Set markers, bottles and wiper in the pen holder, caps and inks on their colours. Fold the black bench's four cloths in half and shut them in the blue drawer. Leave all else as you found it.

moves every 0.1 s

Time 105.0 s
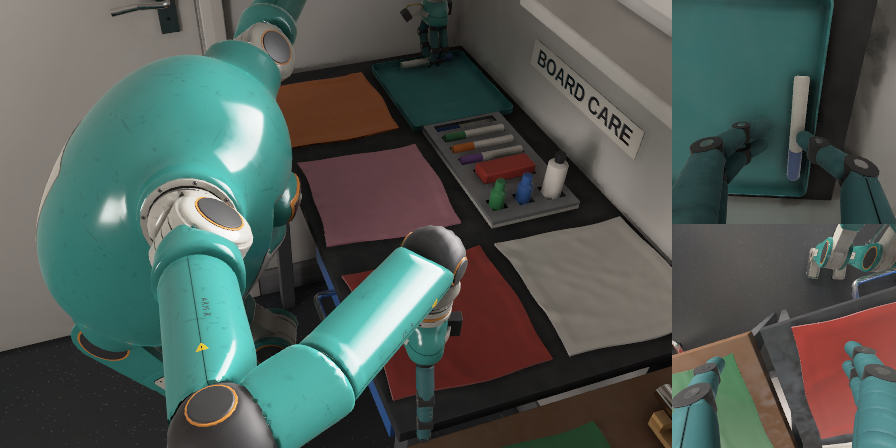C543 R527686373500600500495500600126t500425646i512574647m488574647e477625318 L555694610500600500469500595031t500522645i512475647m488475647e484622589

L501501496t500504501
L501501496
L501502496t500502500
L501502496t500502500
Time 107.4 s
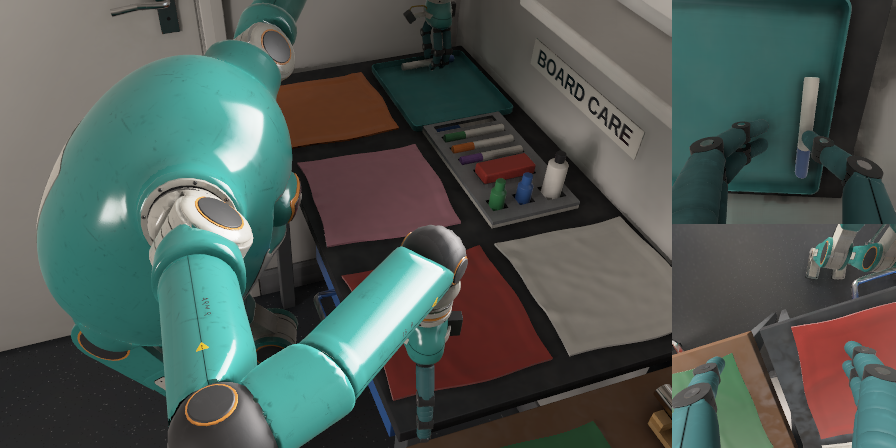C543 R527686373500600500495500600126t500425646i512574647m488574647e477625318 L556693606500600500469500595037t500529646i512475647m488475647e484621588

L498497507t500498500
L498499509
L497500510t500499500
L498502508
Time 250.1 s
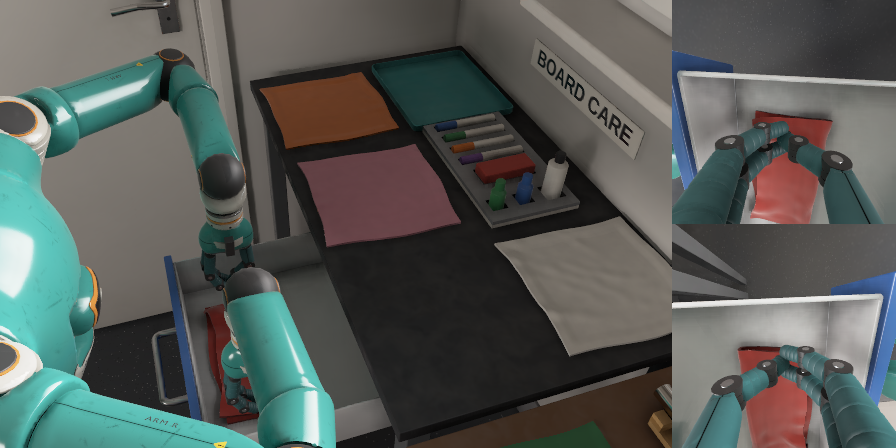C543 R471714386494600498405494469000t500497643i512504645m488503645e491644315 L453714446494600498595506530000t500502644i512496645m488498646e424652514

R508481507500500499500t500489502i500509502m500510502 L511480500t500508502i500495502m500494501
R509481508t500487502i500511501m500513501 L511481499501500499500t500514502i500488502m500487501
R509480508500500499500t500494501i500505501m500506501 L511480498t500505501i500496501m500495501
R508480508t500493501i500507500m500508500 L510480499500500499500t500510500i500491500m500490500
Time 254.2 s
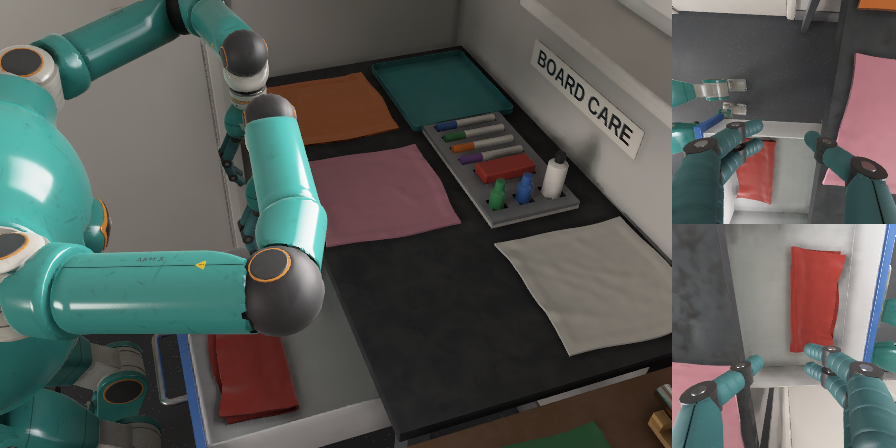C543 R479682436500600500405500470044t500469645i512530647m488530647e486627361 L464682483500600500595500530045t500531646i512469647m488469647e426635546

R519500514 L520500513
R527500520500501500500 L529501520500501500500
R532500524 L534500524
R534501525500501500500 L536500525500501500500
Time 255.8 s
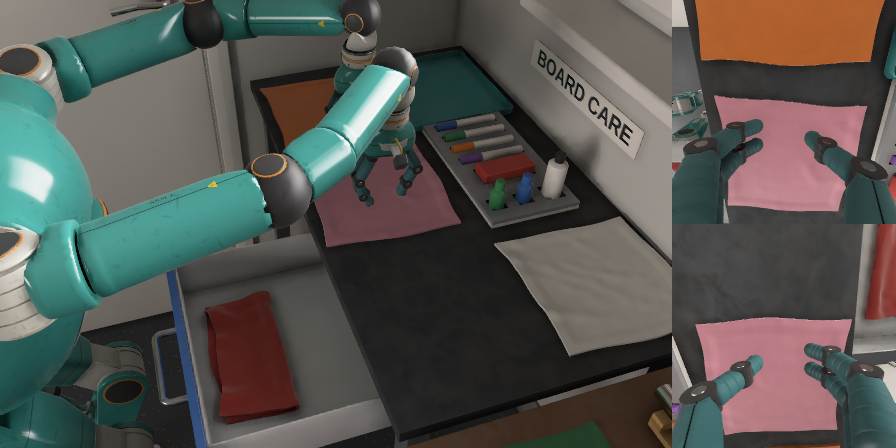C543 R522682468499600500403499474044t500468645i512530647m488530647e481631407 L509682515500600500597500526045t500531646i512469647m488469647e437635533

hold
R501506500 L500506500
R502512499 L501512500
R503517498 L501517499
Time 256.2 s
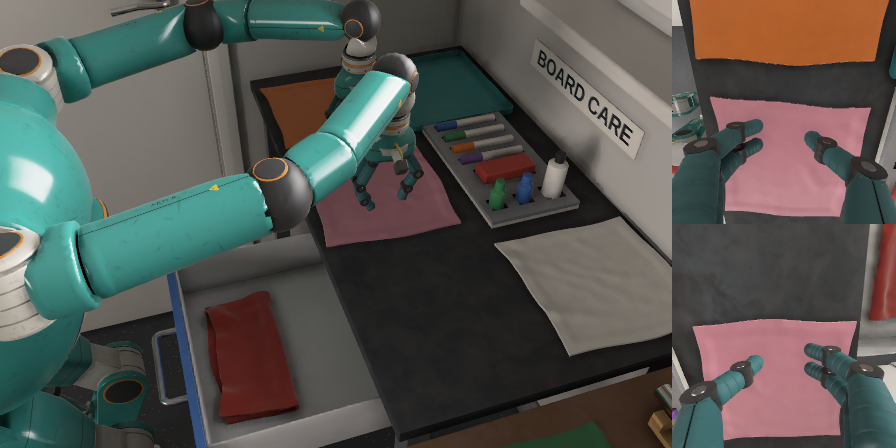C543 R523685468500600500403500474044t500468645i512530647m488530647e481632406 L510685516500600500597500526045t500531646i512469647m488469647e437636533

R504520498 L501521499
R504522498 L501522499
R504521498500499500500 L501521499
R503516498e500505498 L501516499
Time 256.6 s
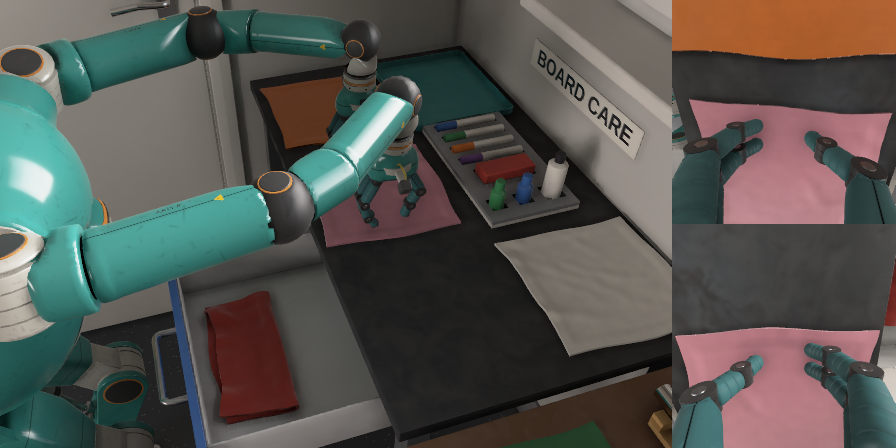C543 R524695467500600500404499474044t500468645i512530647m488530647e481638406 L510695515500600500597500526045t500531646i512469647m488469647e437641533

R501509498 L501511499500499500500
R501504499 L500505500
hold
hold
L500500500
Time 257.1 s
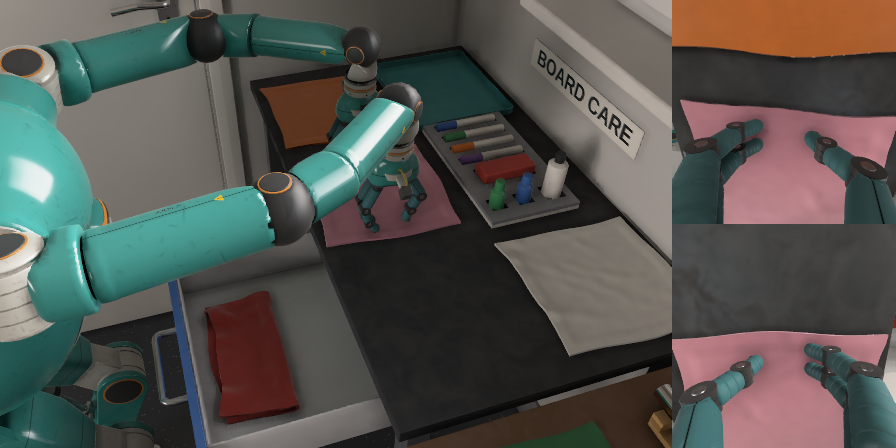C543 R525696466500600500404500473044t500468645i512530647m488530647e481638406 L510697515500600500596500527045t500531646i512469647m488469647e438642533

hold
R500502500 L500502500
R500503500 L500503500
R500504500 L500504500
R500504500 L500503500
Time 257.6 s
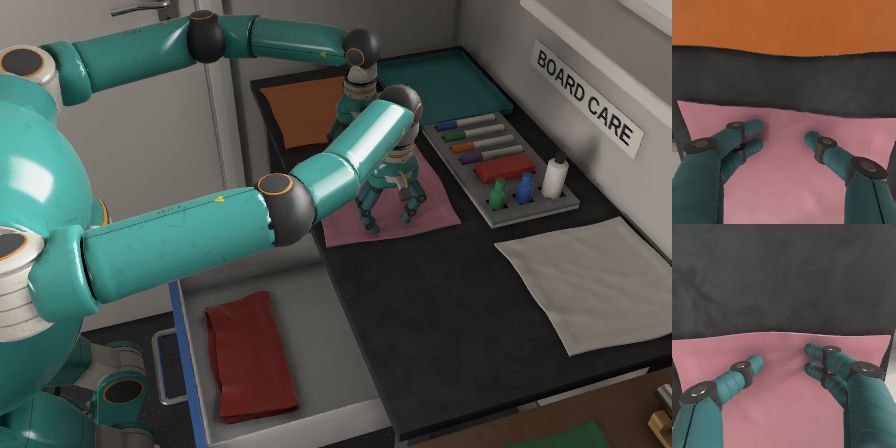C543 R525697466500600500404500473044t500468645i512530647m488530647e481639406 L510698515500600500596500527045t500531646i512469647m488469647e437643533

L500502500
hold
Rm500500499
hold
Ri500499500m500499500 Lt500499500i500501500m500501500
Rt500505499i500496499m500496499 L500501500t500494499i500505499m500504499
R500502500t500511498i500491498m500491499 L500502500t500489497i500509498m500508498
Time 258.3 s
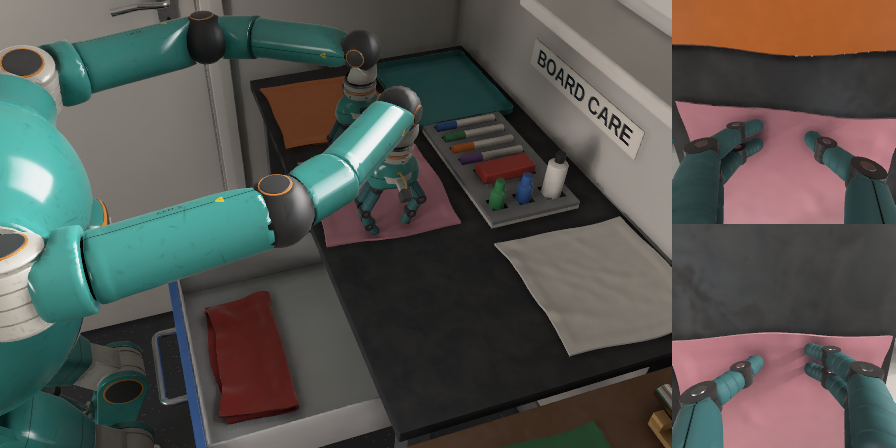C543 R525698466500600500404500473044t500469645i512529647m488530646e481639406 L510698515500600500596500527044t500530646i512470647m488470647e437643533

Rt500519494i500485496m500485496 Lt500481494i500515496m500514496
Rt500522492i500482495m500482495 Lt500480493i500517495m500517496
Rt500517494i500485496m500486496 Lt500486496i500513497
Rt500506499i500492499m500493499 Lt500511505i500494503m500494503
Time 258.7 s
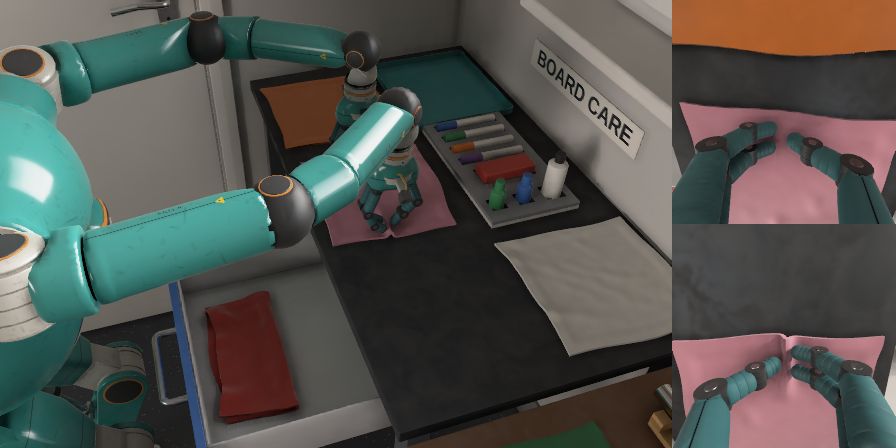C543 R525698466500600500404500473005t500491638i512513642m488513642e481639406 L510699515500600500596500527007t500510639i512487643m488486643e437643533

Rt500484507i500511504m500512504 Li500489504
Ri500514505m500513505
Lt500507502i500494502
Rt500493502i500509502m500506502 Lt500505501i500495501m500496501
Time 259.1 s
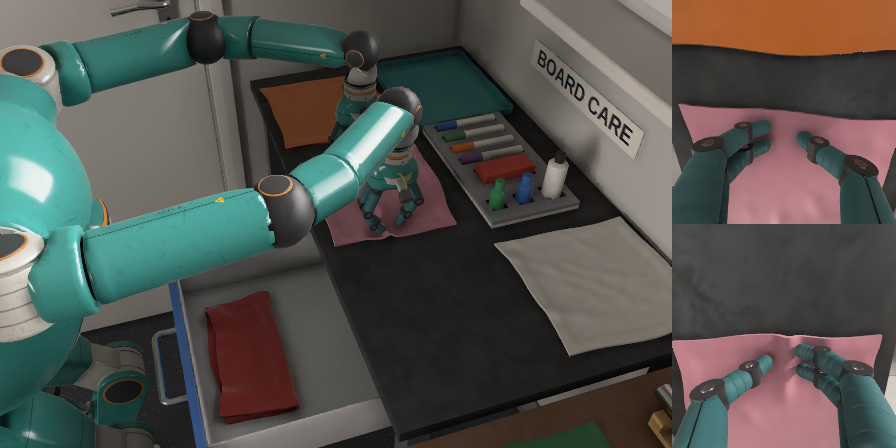C543 R525698466500600500404500473026t500478645i512520646m488521646e481639406 L510698515500600500596500527028t500522645i512478646m488478646e437643533

R500500500t500495501i500507501m500505501 L500500500t500505501m500496501
Ri500507501 Li500496501
Rt500496501i500506501m500504501 Lt500504501
Rm500503501 Lt500503500
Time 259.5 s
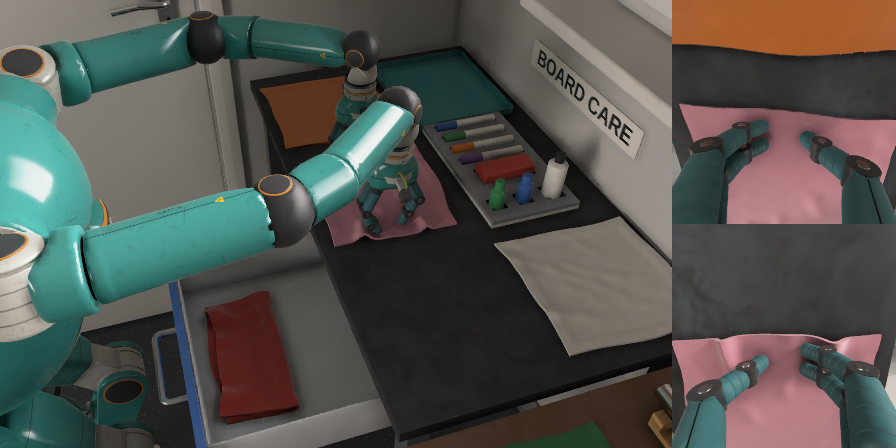C543 R525698466500600500404500473034t500474646i512526647m488524647e481639406 L510698515500600500596500527034t500527646i512475647m488476647e437643533

R500500500t500502500i500499500m500499500 L500500500t500497499i500502499m500501499
R500498500t500509497i500493498m500493498 L501498499t500491498i500506499m500505499
R501497500t500514496i500489497m500490497 L501496499t500492498i500505499
R501496500t500509497i500492498m500493498 L501496499t500498500i500502500m500502500
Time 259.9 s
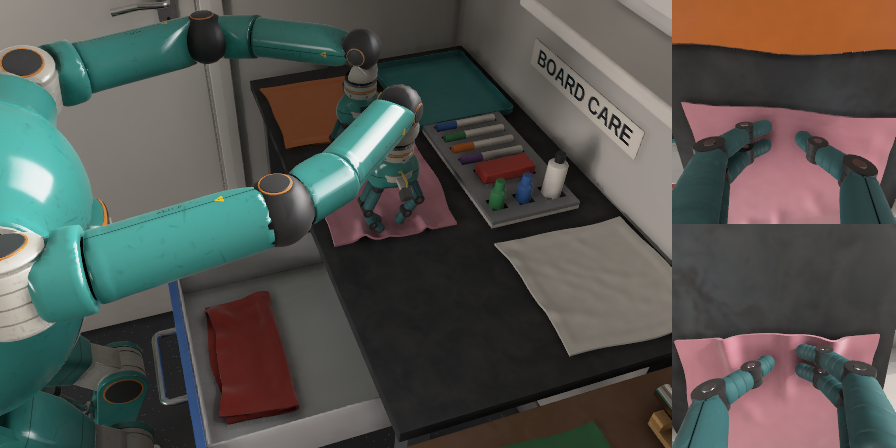C543 R525697466500600500404500473018t500484643i512519645m488518645e481639406 L510697515500600500596500527024t500520644i512479646m488479646e438643532

Rt500503499i500497499 L501497500t500506501i500495501m500495501
R501499501t500494502i500504501m500504501 L502499500t500508502i500493501m500493501
R502500501t500487503i500510502m500511502 L502500501t500509501i500492501m500491501
R502500501t500485503i500512502m500513502 L502500501i500494500m500494500
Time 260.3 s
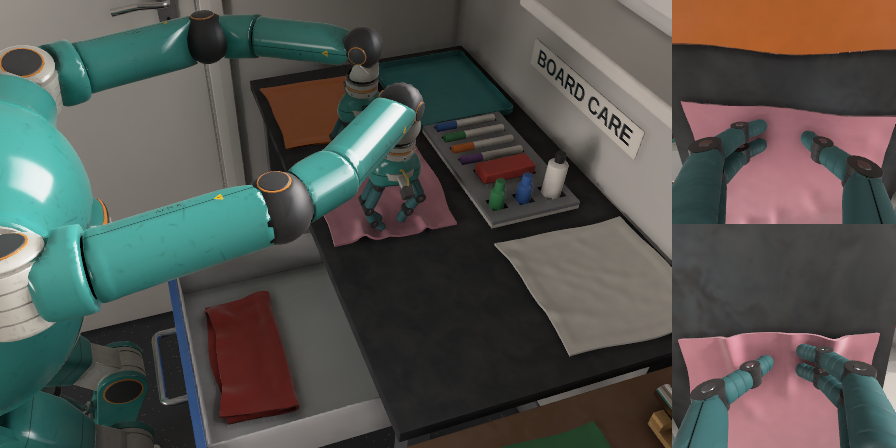C543 R526696466500600500404500473028t500477645i512523646m488522646e481638407 L511697515500600500596500527039t500528646i512473647m488472647e438642532

L502499500t500507500i500494500m500494500
R501500501t500492500i500507500m500508500 L502500500
R502500501t500493500i500506500m500507500 L502500500t500506500i500494500m500494500
Rt500494500i500506500m500506500 L502501500m500496500
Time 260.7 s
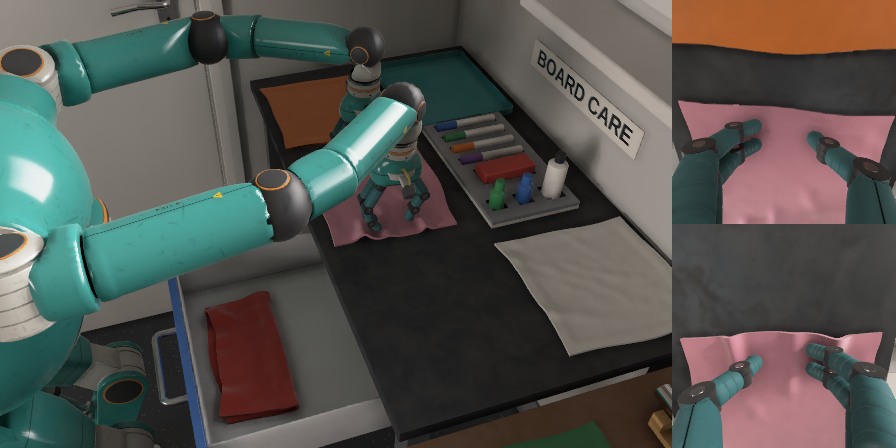C543 R526696467500600500404500473049t500466645i512532646m488533646e480638408 L512697515500600500596500527051t500535646i512467647m488467647e439642531

R501501500 Lm500496500
R501503500m500503500 L501503500
R501504500 L501505501t500501500
R500505500t500499500 L500506501
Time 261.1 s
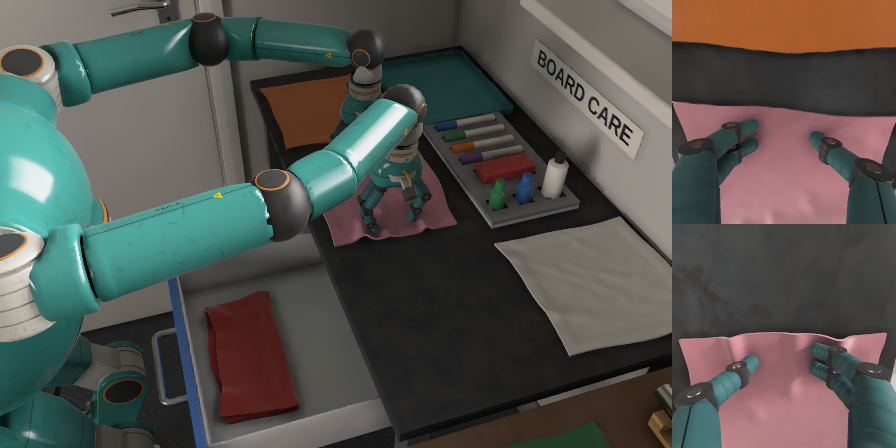C543 R527697467500600500404500473055t500464646i512535646m488536646e480639409 L512698515500600500596500527055t500537646i512465647m488464647e439643530

R500504500 L500504500
R500503500 Li500499500
hold
Ri500501500
Rt500499500
Rt500503500i500498500m500498500 Lt500497500i500502500m500502500
Rt500509499i500494500m500494500 Lt500492499i500506499m500506499
Rt500514498i500489499m500489499 Lt500487498i500510499m500509499
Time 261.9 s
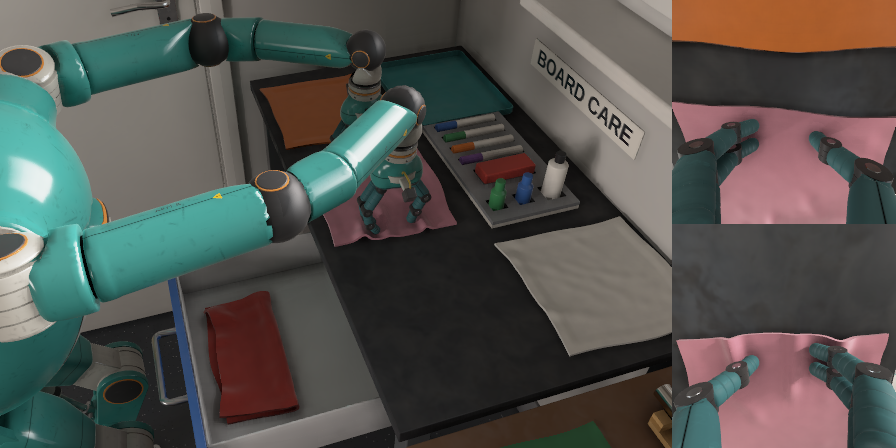C543 R526698467500600500404500473053t500465645i512535646m488535646e480639409 L512698515500600500596500527054t500535646i512465647m488465647e439643530

Rt500515496i500489498m500489498 Lm500509499
Rt500516496i500486498m500487498 Lt500486497i500512498m500511498
Rt500508499i500491499 Lt500492499i500509499m500508499
R501501500t500503501i500495500m500494500 Lt500496499i500506499m500505499
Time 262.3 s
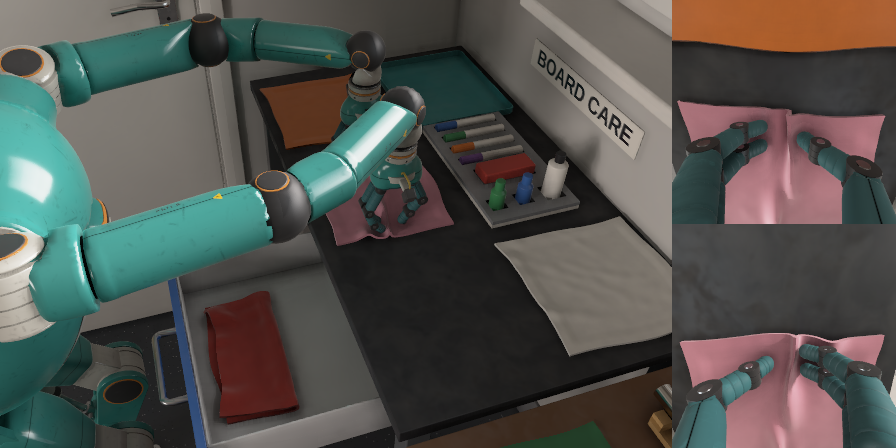C543 R526698467500600500404500473024t500482642i512523645m488524645e480640409 L512699515500600500596500527029t500521643i512476645m488476645e439643530

Rt500495502i500501501m500501501 Lt500504501i500499500m500499501
Rt500489503i500506502m500506502 Lt500508502i500495501m500495501
Rt500488502i500507501m500507501 Lt500509502i500494501m500494501
Rt500489502i500508501m500507501 Lt500509502i500493502m500494502
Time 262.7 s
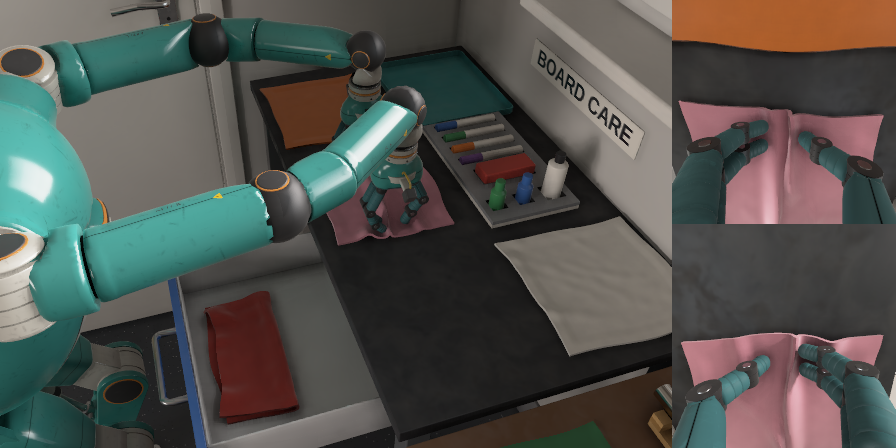C543 R527698467500600500404500474032t500475645i512524646m488525646e480639409 L512699515500600500596500527034t500525644i512475646m488474645e439643530

Rt500492501i500508501m500507501 Lt500508502m500494502
Rt500493501i500507501m500506501 Lt500507501i500494501m500495501
Ri500506501m500506501 Lt500506501
Rt500502500i500500501m500499500 Lt500498500i500501500m500501500
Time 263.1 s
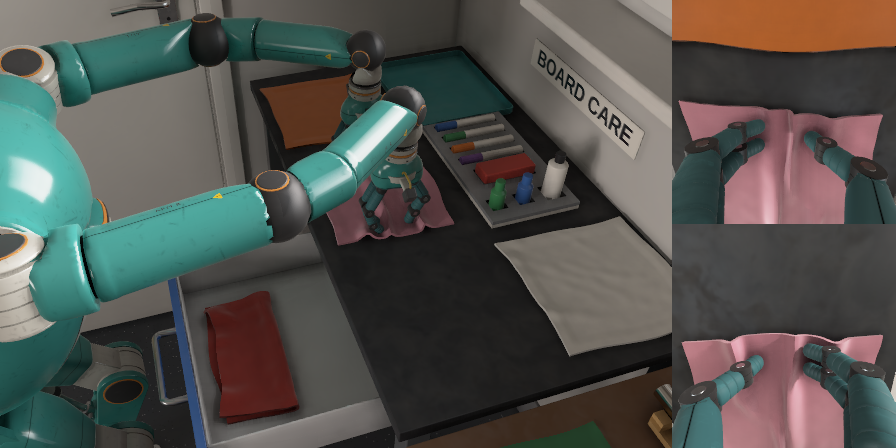C543 R527698467500600500404500473043t500468645i512529646m488529646e480639409 L512699515500600500596500527044t500532646i512471646m488471647e439643530

Rt500511498i500493499m500492499 Lt500492498i500506499m500506499
Rt500520495i500486497m500485497 Lt500485496i500511498m500511498
Rt500523492i500483495m500482495 Lt500481494i500515496m500515496
Rt500518494i500484496m500484496 Lt500482494i500515496m500515496
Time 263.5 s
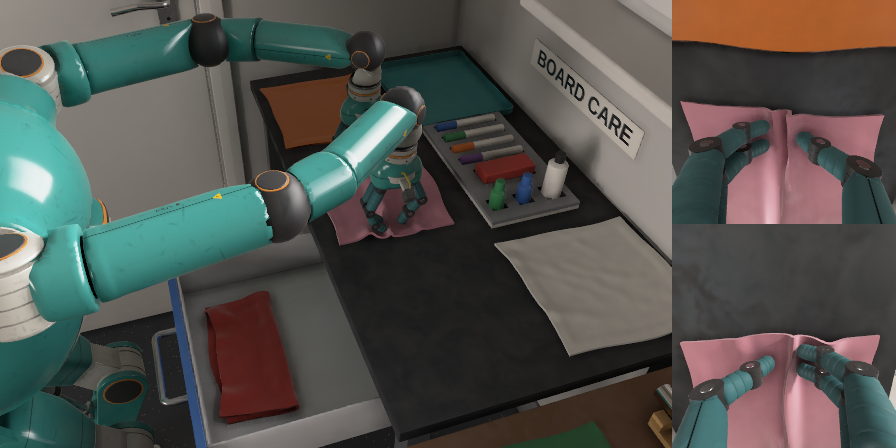C543 R526698467500600500404500473016t500485641i512519644m488518644e480640409 L512699515500600500596500527024t500519642i512479645m488479645e439643530

Rt500506499i500491499m500491499 Lt500490498i500510498m500510498
Rt500498503i500498501m500498501 Lt500498502i500503501m500503501
Rt500495504i500501502m500501502 Lt500503503m500499502
Rt500495503i500502502 Lt500504503i500499502
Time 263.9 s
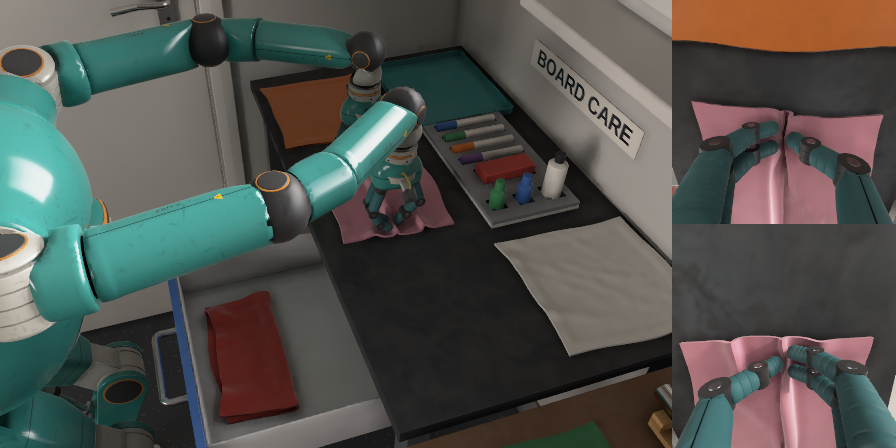C543 R526698467500600500404500473005t500489641i512512643m488512644e480640409 L512699515500600500596500527008t500512642i512487644m488487644e439643530

Rt500496503i500503502m500502502 Lm500499501
Rt500496502i500503502 Lt500503502m500499501
hold
Rt500498501m500502501 Lt500503501i500498501m500498501
Rt500498501m500503501
Rt500498501 Lt500502501
L500499500t500502501i500498501m500498501
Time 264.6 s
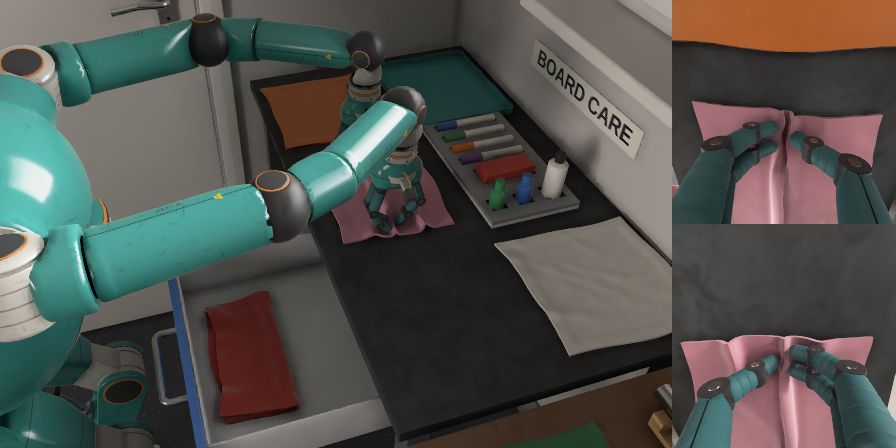C543 R526698467500600500404500473010t500485644i512513645m488512645e480639409 L512699515500600500596500527013t500515644i512486645m488485645e439643530

Rt500498501i500503501 L500498500t500504501i500496501m500496501
L500497500t500505501i500494501m500495501
L500497500t500505501m500495501
Rt500498501 Lt500505501i500494501m500495501
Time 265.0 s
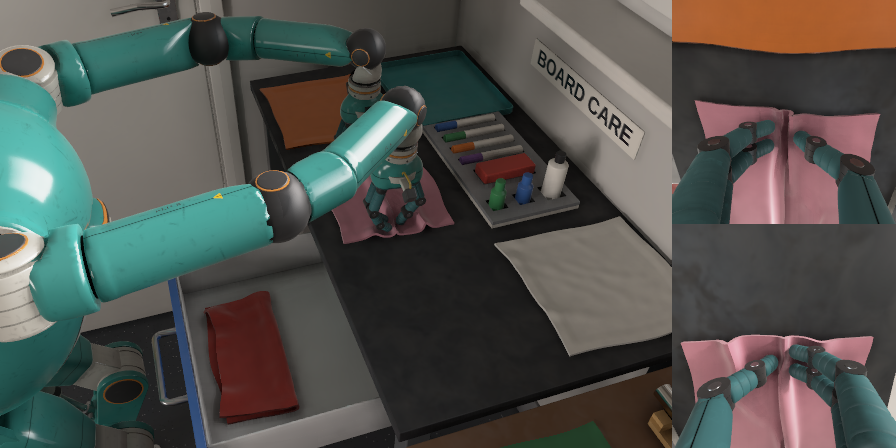C543 R526698467500600500404500473011t500485644i512513645m488512645e480639409 L512698515500600500596500527022t500520645i512481646m488481646e439643530

hold
Lm500498500
Lt500503500i500497500m500497500
Lt500503500i500497500m500497500
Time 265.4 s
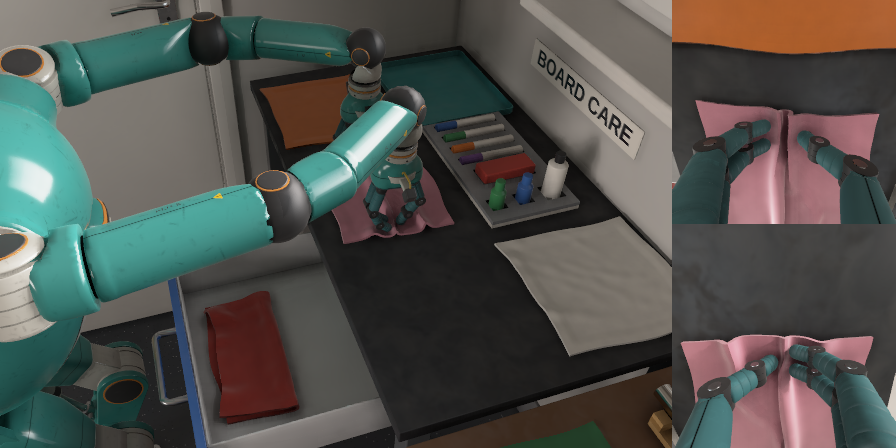C543 R526698467500600500404500473011t500485644i512514645m488513645e480639409 L512697515500600500596500527030t500524646i512477647m488477647e439642530

hold
hold
Lt500503500i500498500m500497500
Li500498500
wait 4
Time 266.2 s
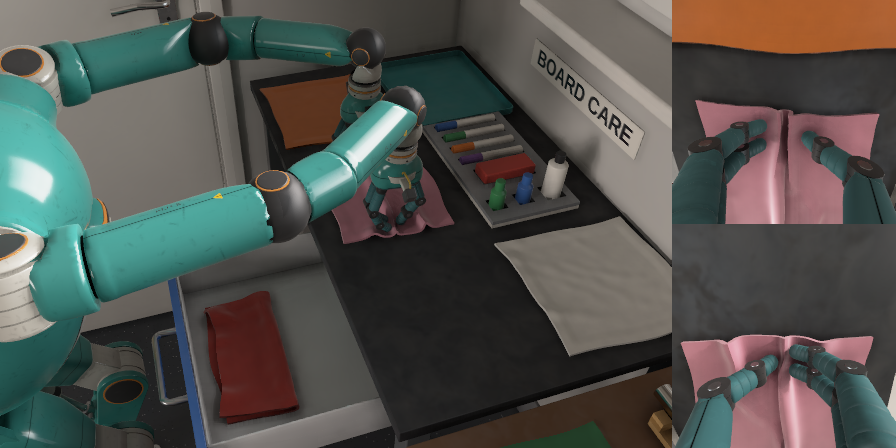C543 R526698467500600500404500473011t500485644i512514645m488513645e480639409 L512697515500600500596500527038t500528646i512473647m488473647e439642530

L501502500
L501503500t500501500i500498500m500498500
L501504501
Lt500503500i500496500m500497500
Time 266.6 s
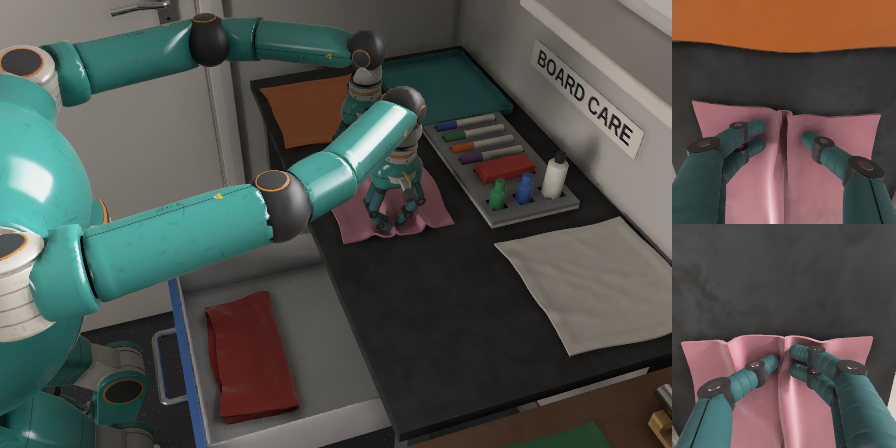C543 R526698467500600500404500473011t500485644i512514645m488513645e480639409 L513698515500600500596500527039t500528646i512473647m488472647e439643530

L502502501t500505500i500496500m500496500
Rt500498501 L503502501i500495500
L503502501t500507500i500493500m500494500
L502502501t500507500i500494500m500494500
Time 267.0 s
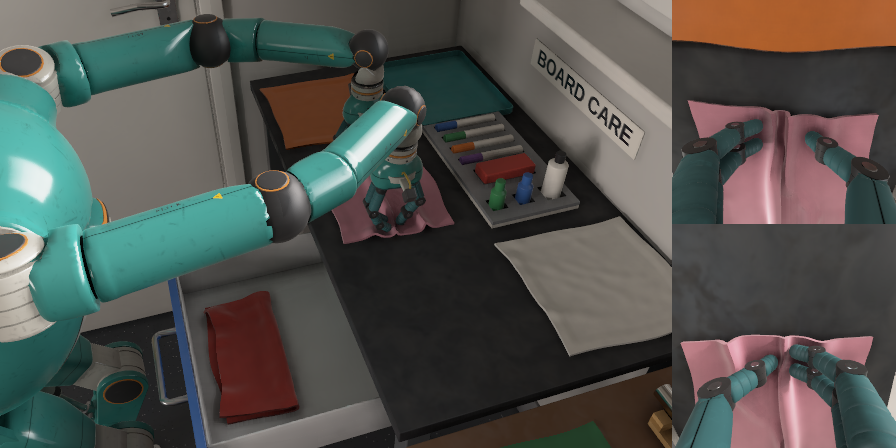C543 R526698467500600500404500473011t500485645i512514645m488513645e480639409 L513698515500600500596500527048t500533645i512468647m488468647e440643529

L503501501t500509500i500492500m500492500
L503501501t500508500i500492500m500492500
L502502501t500509499i500491499m500492499
L502501501i500492499m500493499
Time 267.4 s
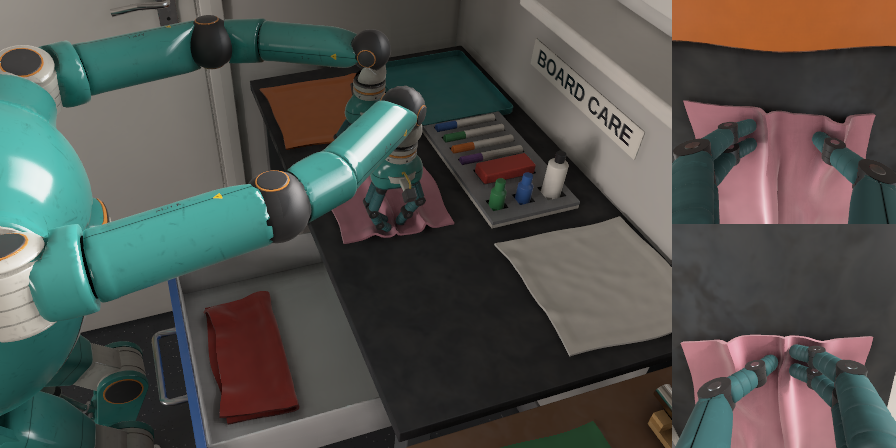C543 R526698467500600500404500473011t500485645i512514645m488513645e480639409 L514699516500600500596500527063t500541645i512461646m488461646e441643528

Lt500505500i500494500
L501501500t500497500i500502500m500502500
Rm500502501 Lt500487500i500511500m500510500
Lt500478497i500518498m500517498
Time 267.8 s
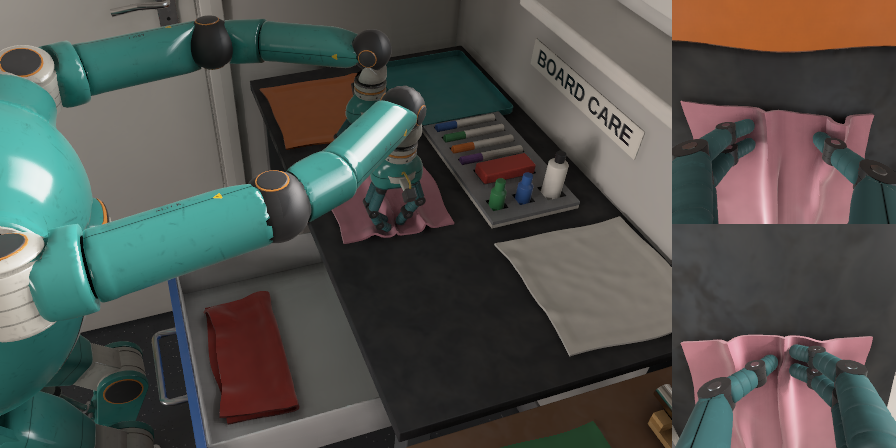C543 R526698467500600500404500473011t500485645i512514645m488513645e480639409 L515699516500600500596500527058t500537645i512463646m488463646e441643527

Lt500474495i500521497m500520497
Lt500479495i500518497m500518497
Lt500490498i500511499m500511499
Lt500499502i500505501m500505501
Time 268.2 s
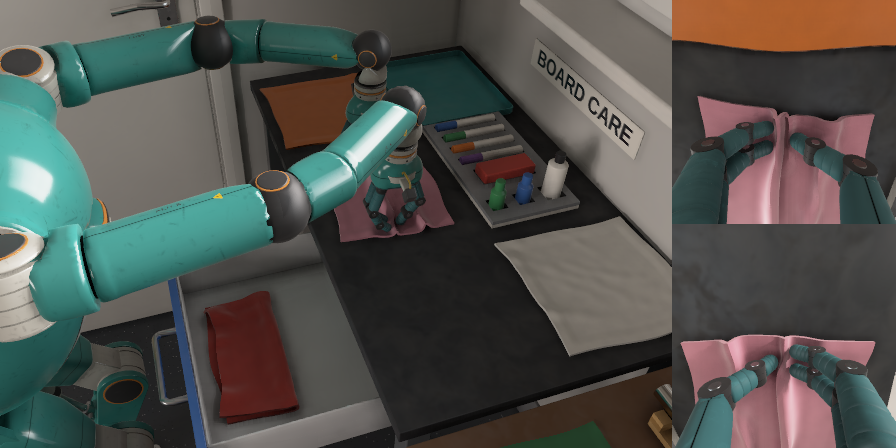C543 R526698467500600500404500473011t500485645i512514645m488513645e480639409 L515699516500600500596500527016t500515640i512482643m488482643e441643527

Lt500504503i500501502m500501502
Lt500504503
hold
Lt500502502i500499501m500499501
Lt500502501
Rt500501500i500500501m500500501 Lt500499500i500501500m500501500
Rt500508497i500494499m500494499 Lt500491497i500508498m500508498
Rt500516493i500488496m500488496 Lt500483493i500514496m500514496
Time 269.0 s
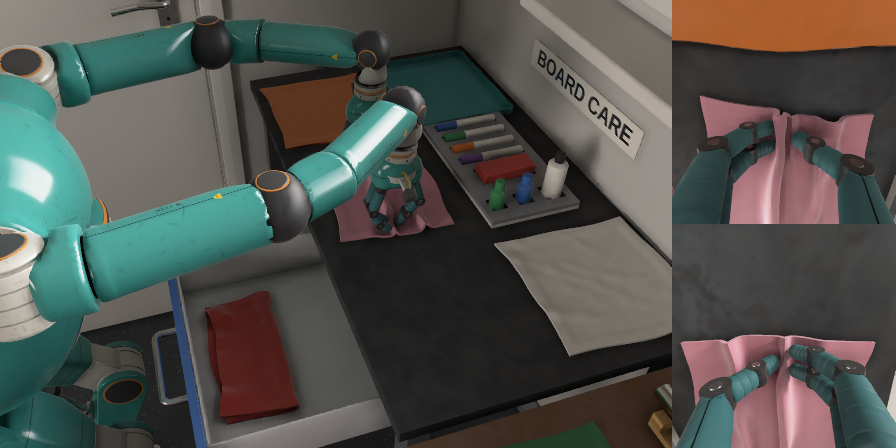C543 R526698467500600500404500473006t500488644i512512645m488511646e480639409 L515699516500600500596500527013t500515643i512485645m488485645e441643527

Rt500520490i500484493m500484493 Lt500481492i500515495m500516495
Rt500516492i500486494m500485494 Lt500485493i500513495m500513495
Lt500486494i500512496m500512496
Lt500486494
hold
Ri500487495 Lt500485493i500513495m500512495
R501500500 L500500500t500484493m500513495
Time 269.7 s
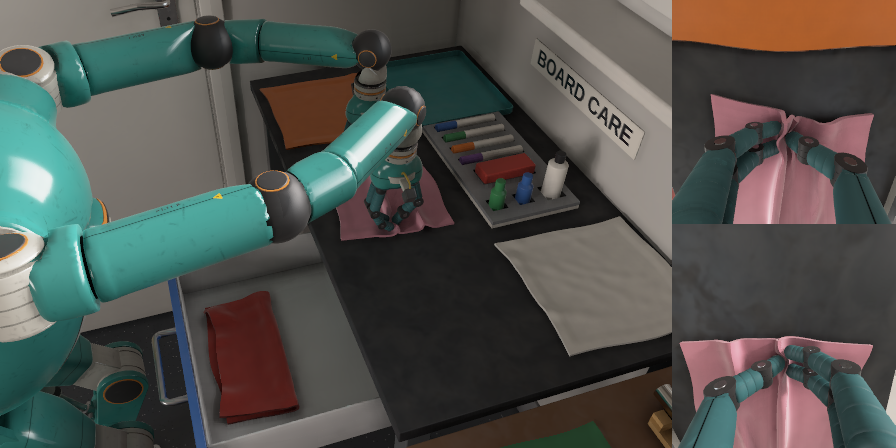C543 R526698467500600500404500473000t500492642i512508644m488509645e480640409 L515699516500600500596500527004t500510643i512489645m488490644e441643527

R501497500 L500497500t500484492i500514494
R501494501t500516492 L500493500
R501491501500501500500 L500490500500501500500t500483492m500514494
R500489501i500487494m500486494 L499488500
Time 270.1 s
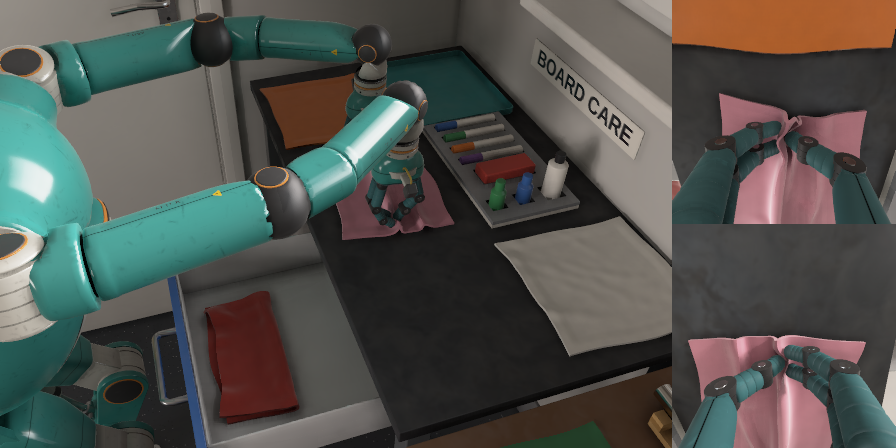C543 R527695467500600500403499474000t500492643i512508645m488508645e480638409 L515695516500600500597500526003t500510643i512490645m488490645e441642527

R500488501 L499488499
R500488500500501500500m500485493 L499488499t500483491i500515494
R500487500i500486494 L499486499
R500485499 L498484499
